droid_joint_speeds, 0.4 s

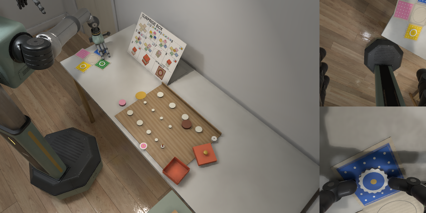R joints 75 -14 -137 20 -61 33 -102, 644 -65 6, -4 -5 -100, -51 -86 6, 40, tips 0 -30 128, 23 89 139, 0 28 130, -23 91 139. L joints 131 39 -108 118 -84 32 -104, 449 185 396, 0 0 -100, 0 -100 0, 126, tips 0 76 145, 23 -74 147, 0 -74 147, -23 -74 147. Torso joints 809. Base. Camera -424 -1011 1252, 53 23 -82, 42 -91 1

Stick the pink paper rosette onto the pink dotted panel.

[0.32, 0.55, 0.91, 0.95, -0.40, -0.83, 0.02, 0.65, 0.000, 0.002, 0.002, 0.000, 0.029, -0.020, 0.000, 0.000, 0.000, 0.000, 0.021, -0.017, 0.00, 0.00, 0.00, 0.00, 0.00, 0.00, 0.01, 0.00, 0.000, 0.000, 0.000, 0.000, 0.000, 0.000, 0.000, 0.000, 0.000, 0.000, 0.000, 0.000, 0.000, 0.000, 0.000, 0.000]
